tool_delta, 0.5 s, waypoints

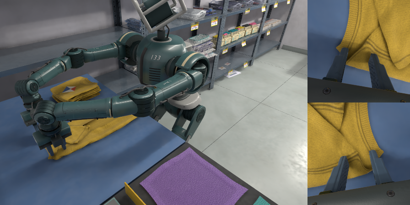R -443 585 635, 15 97 -17, -74 0 -67, 36. L -369 586 553, -16 97 18, 74 0 67, 36. Base. Camera 1416, 0 56 83, 100 0 0

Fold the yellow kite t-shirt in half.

R499501513506501499500 L497498512494500500500 B500500500
